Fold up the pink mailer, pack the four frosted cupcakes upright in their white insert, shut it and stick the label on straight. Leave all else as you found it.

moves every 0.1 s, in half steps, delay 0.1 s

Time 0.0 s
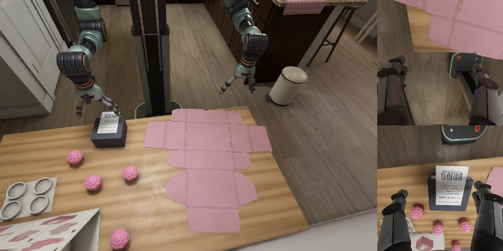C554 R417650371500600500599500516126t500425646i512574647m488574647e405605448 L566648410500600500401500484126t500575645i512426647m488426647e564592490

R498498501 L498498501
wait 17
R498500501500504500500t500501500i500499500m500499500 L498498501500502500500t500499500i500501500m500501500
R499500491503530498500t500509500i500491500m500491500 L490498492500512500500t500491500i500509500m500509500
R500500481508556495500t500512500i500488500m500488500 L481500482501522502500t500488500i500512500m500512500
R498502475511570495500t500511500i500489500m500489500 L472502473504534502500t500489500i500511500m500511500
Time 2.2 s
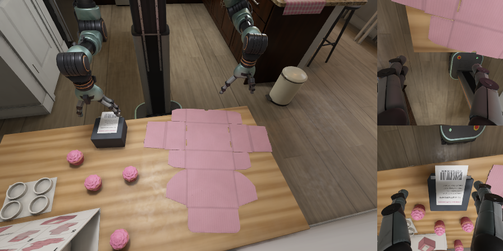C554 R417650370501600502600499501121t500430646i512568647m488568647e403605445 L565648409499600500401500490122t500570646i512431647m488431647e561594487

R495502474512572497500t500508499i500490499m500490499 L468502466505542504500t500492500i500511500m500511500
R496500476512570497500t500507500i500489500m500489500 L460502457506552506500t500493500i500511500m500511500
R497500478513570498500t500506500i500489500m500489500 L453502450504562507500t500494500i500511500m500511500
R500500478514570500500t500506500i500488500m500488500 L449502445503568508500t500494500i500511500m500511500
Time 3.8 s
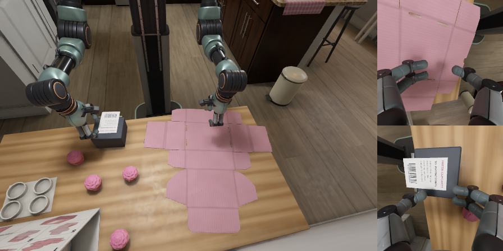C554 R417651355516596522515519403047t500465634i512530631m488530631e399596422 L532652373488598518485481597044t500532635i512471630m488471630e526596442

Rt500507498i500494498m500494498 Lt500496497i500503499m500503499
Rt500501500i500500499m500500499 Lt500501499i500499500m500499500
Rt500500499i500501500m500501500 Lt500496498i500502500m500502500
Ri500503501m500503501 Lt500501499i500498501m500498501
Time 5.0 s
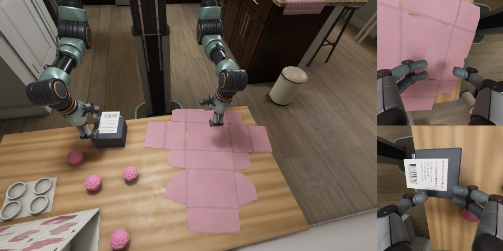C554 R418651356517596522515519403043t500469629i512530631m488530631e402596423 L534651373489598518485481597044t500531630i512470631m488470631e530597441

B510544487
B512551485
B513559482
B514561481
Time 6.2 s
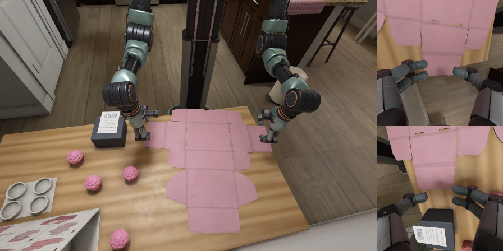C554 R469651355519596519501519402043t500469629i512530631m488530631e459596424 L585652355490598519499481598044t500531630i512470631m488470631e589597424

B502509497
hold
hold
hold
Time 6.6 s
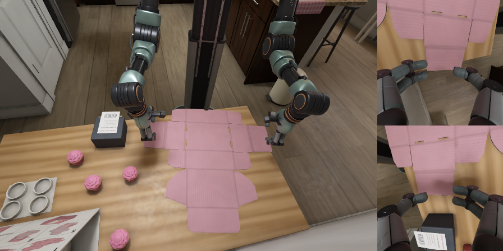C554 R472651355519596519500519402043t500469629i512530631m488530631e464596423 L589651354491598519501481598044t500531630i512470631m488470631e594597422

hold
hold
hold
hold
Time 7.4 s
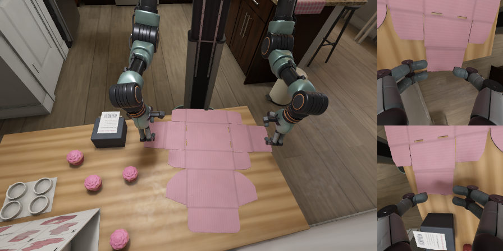C554 R472652354519596519500519402043t500469629i512530631m488530631e464596423 L588652353491598519501481598044t500531630i512470631m488470631e594596422

R502560484 L501562483
R501568490 L500568488
R499568496 L499566496
R498554501 L498554501
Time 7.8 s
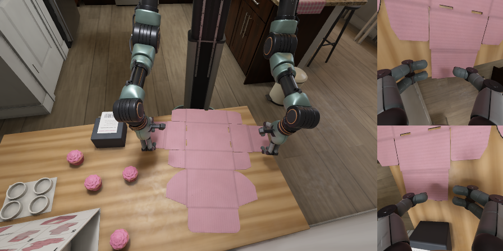C554 R472665351519596520500520402043t500469629i512530631m488530631e466593418 L589666350491598520501480598044t500531630i512470631m488470631e594593417

R499542506 L501542504
R501530504 L501530504
R502522503 L501522504499500498500
R501518502 L501518502
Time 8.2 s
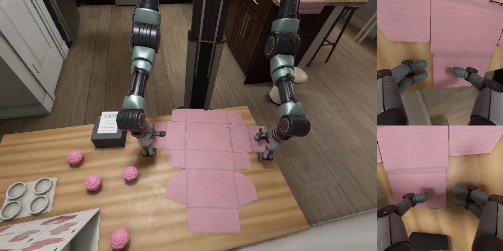C554 R472676351520596519500520402043t500469629i512530631m488530631e467591414 L589676350491598519501480598044t500531630i512470631m488470631e594591414

R499516503 L501516502
R499508503 L501508502
L499502503
hold
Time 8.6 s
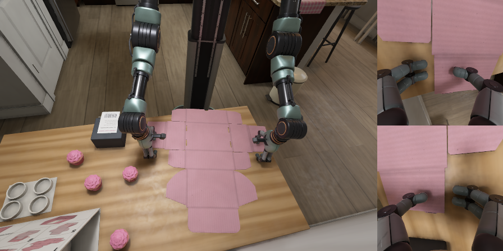C554 R472679350519596519500519402043t500469629i512530631m488529630e467590412 L589679349492598519501481598044t500531630i512470631m488471630e593590412

Rm500502501
Lm500499501
R500502507 L498500508
R500502514m500502502 L500500514m500498501
R499502524m500503502 L499500524
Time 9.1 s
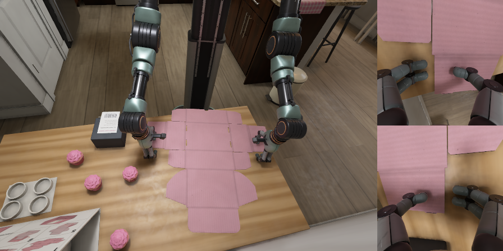C554 R472679350519596518500519402043t500469629i512530631m488529630e467590413 L589679350492598519501481598044t500531630i512470631m488471630e593590412

R499502534 L500500533
R500502540 L501500538
R501502542m500501502 L501500538m500500502
R501502542 L499502539
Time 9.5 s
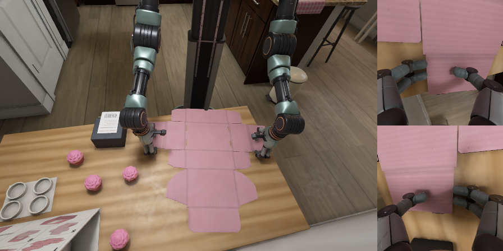C554 R472679355519597518500518402044t500469629i512530631m488531630e466595420 L589679355492598518501482598045t500532630i512470631m488469630e593595419

R500504540m500500502 L499502539
R500504536 L499502534
R498504530 L500502529
R499504520m500499502
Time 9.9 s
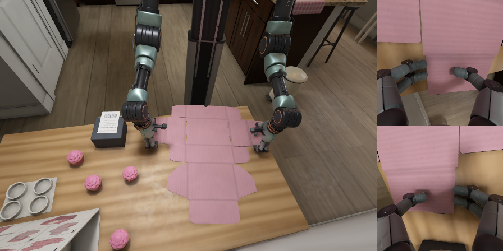C554 R472679363519597518500518402044t500469629i512530631m488531630e466599429 L589679362492598518501482598045t500532630i512470631m488470631e593600428

hold
hold
R501486504 L499484503
R502466503501498497500 L498466504499502503500
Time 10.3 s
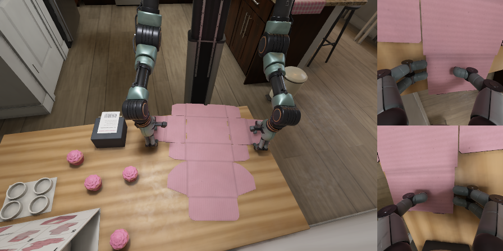C554 R472679364519597518500518402043t500469629i512530631m488530630e466600430 L589679363492598518501482598045t500532630i512470631m488470631e593600429

R510452501496486486500m500499500 L489458517492506510500m500500499
R522450505490472473500m500500499 L480460539485510517500
R533458507483462463500 L470466563475516524500
R539470508480456458500m500500499 L459474580466522529500
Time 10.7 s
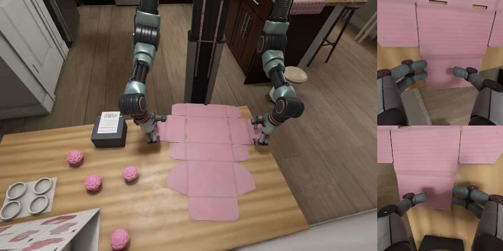C554 R475671364527595517512514402043t500469629i512530631m488530632e464601433 L586672366486598513506487599045t500532630i512470631m488470631e594603438

R543480508474452457500 L453482588461526532500
R547482505469454456500 L448486592460526534500
R551486505465454454500 L446490593457524533500
R552488507463456455500 L445490591457522528500
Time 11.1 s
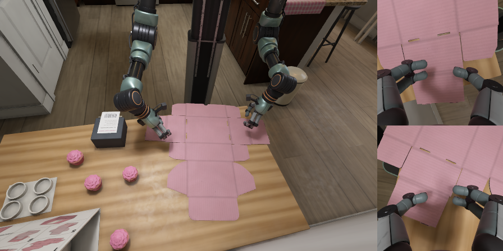C554 R486665365553584512548482414043t500469629i512530631m488530631e460601436 L574667386462592489524522594045t500532630i512470631m488470631e598604476

R555490507460460457500 L444492589459520525500
R560492508455462457500 L441494589460516524500
R567494507454466459500 L444496579467512519500
R574494507455468460500 L450500569477508513500
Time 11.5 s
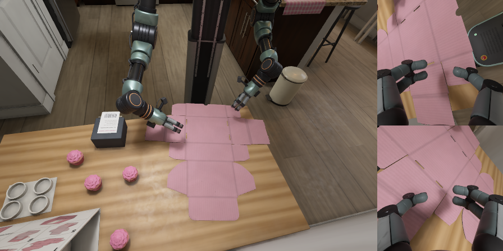C554 R497663366572569508558447439043t500469629i512530631m488530631e461602437 L563665403445579472530550581045t500532630i512470631m488470631e596598496

R583496506458474465500 L459518551487504506500
R586498503464482474500 L469534532
R579506503477490484500 L478540521
R562514503491496494500 L487536513
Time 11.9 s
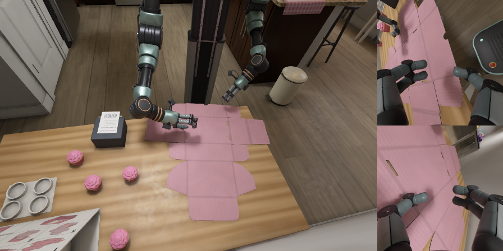C554 R515662367586550505550418471043t500469629i512530631m488530631e468602437 L554669414440572465529560574045t500532630i512470631m488470631e588592505

R540520503 L493522507
R520524501
R506524501
R501522502
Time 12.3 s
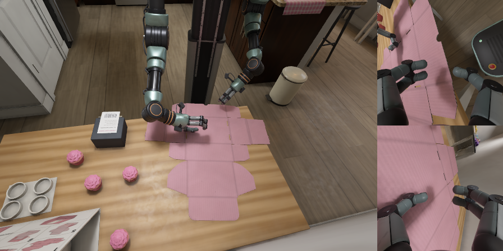C554 R524666367588548505548416475043t500469629i512530631m488530631e474602435 L552674415440572465529560574045t500532630i512470631m488470631e586592505

R499518503
R499518503
Rt500497501 L501500502
hold
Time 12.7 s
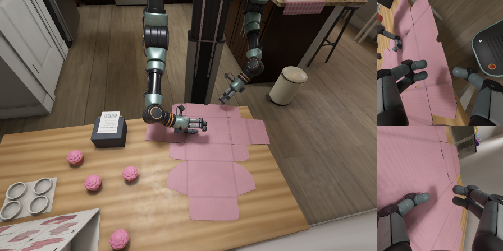C554 R524670367587549505548416475038t500474627i512530631m488530631e474601432 L552674416440572465529560574045t500532630i512470631m488470631e586592505

Rt500492503
R504510502t500491503
Rt500490503
Rt500489503
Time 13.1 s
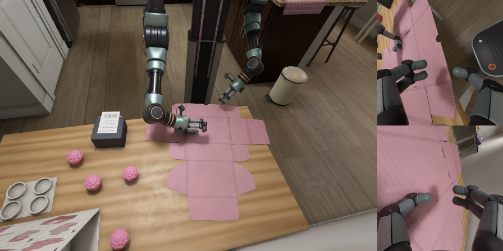C554 R524670367587550505549417474038t500474628i512530631m488530631e474601432 L552674416440572465529560574045t500532630i512470631m488470631e586592505

Rt500488503 L501500497
Rt500488503 L501500494
Rt500487503
Rt500487503
Rt500486503
Rt500486503
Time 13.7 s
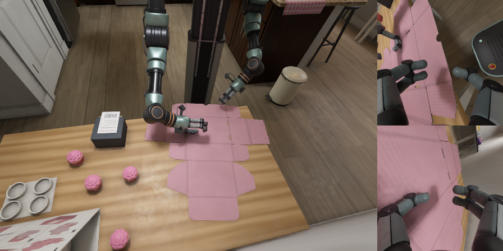C554 R524669366587550505549417474041t500472629i512530631m488530631e474601432 L552674415440572465529560574045t500532630i512470631m488470631e587593504

Rt500486503 L501508497
Rt500486503 L501520497500502500500
Rt500486503 L501528494
Rt500485503 L501526487
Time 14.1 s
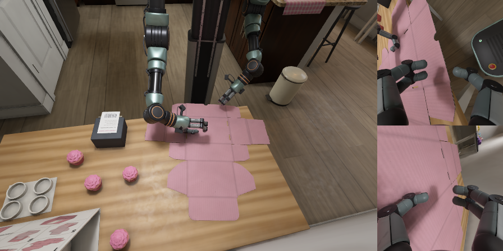C554 R525669366586550505549417474042t500471629i512530631m488530631e474601432 L552677415439572466530561574045t500532630i512470631m488470631e587593503

L501518480
Rt500485502 L501510476
R498516504 L499504477
Rt500486501 L499498477
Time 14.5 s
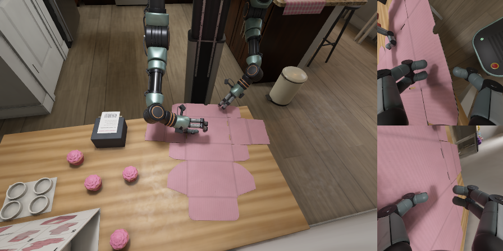C554 R525669366586550505549417474043t500470629i512530631m488530631e474601432 L553680411439572466530561574045t500532630i512470631m488470631e588596499

L500490481504502499500
L498478487507508500500
Rt500487502 L497466488511514498500
L495458484513516498500t500499500
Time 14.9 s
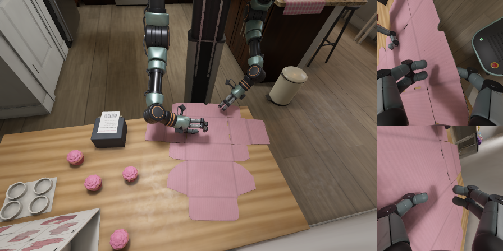C554 R525669366586550505549417474043t500470628i512530631m488530631e474601432 L552676409438574472535557575046t500533630i512470631m488470631e588598495

L495452477512516500500t500498499
L494450473504518499500
L493454471493522500500t500496498
Rt500488502 L489464476485528503500t500495498
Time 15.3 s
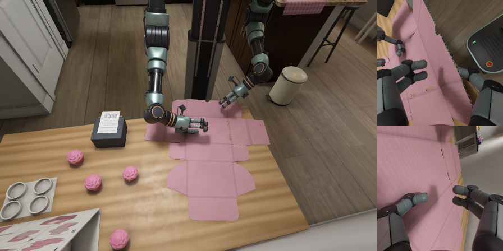C554 R525669366586550505549417474042t500470628i512530631m488530631e474601432 L552668405436575482543554572047t500534630i512470631m488470631e588600491

L487470477479528504500
L489470476474528505500t500495499
L490470471474526505500
L491472465473526506500
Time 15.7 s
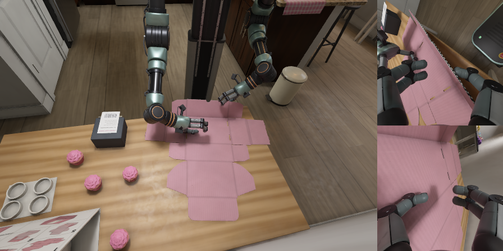C554 R525669366586550505549417474042t500470628i512530631m488530631e474601432 L550662402431571484555565553045t500532629i512470631m488470631e589601488

Rt500489503 L493478459471518507500t500496499
L492482451471510507500
L490490442477500505500
L492500436488492503500
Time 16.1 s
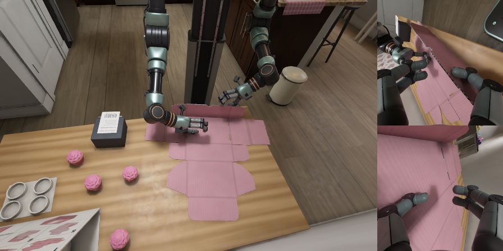C554 R525669366586550505549417474042t500471628i512530631m488530631e474601432 L548657391426563477556577532043t500530629i512470631m488470631e591603481

L494512439499488503500
L497518447510488501500t500499500
L499520458517492501500
L500518467517494501500t500500501
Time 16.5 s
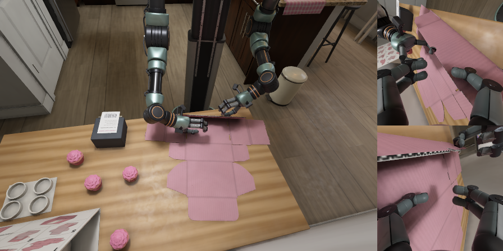C554 R525669366586550505549417474042t500471628i512530631m488530631e474601432 L547660381427563475552576540042t500529628i512470631m488470631e590605472

L500510481512496500500t500501501
L499498503501502497500
Rt500489503 L500486522489508498500t500501501
L504480538483514499500t500501501
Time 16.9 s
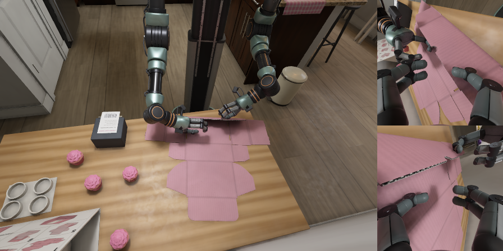C554 R525669366586550505549417474041t500471628i512530631m488530631e474601432 L547660381427564476553575541042t500529629i512470631m488470631e590605472

L507482551481518500500t500502501
L508488559482524502500t500502500
L510496558486528504500t500502500
L511504550492532505500
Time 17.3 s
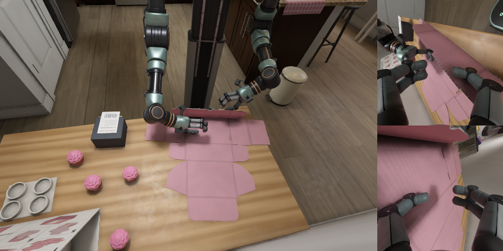C554 R525669366586550505549417474041t500471629i512530631m488530631e474601432 L549657391424561479557579524044t500531630i512470631m488470631e592604479

L513510546496530508500t500501500
L519512543497526509500
L526514543495522510500
Rt500488502 L534518545493522512500
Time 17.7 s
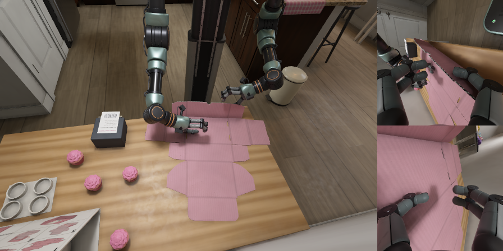C554 R525669366586550505549417474041t500471629i512530631m488530631e474601432 L552659402417556493555583509045t500532630i512470631m488470631e600603481

L541520533495516510500
L545520518497510507500t500499500
L544516505498506504500
L539512494
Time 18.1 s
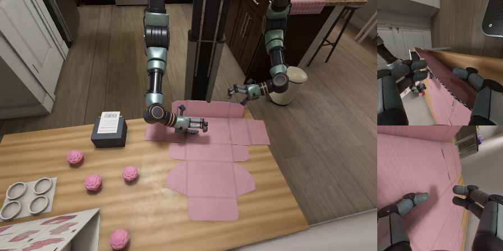C554 R525669366586550505549417474041t500471628i512530631m488530631e474601432 L561663408414550500550586500045t500531630i512470631m488470631e610602481

L528508489
hold
hold
hold
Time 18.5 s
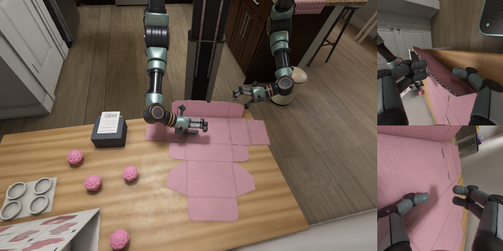C554 R525669366586550505550417474041t500471628i512530631m488530631e474601432 L566664407413550500550587499044t500531630i512470631m488470631e614601478

hold
hold
L496500498
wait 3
L509494466500500493500
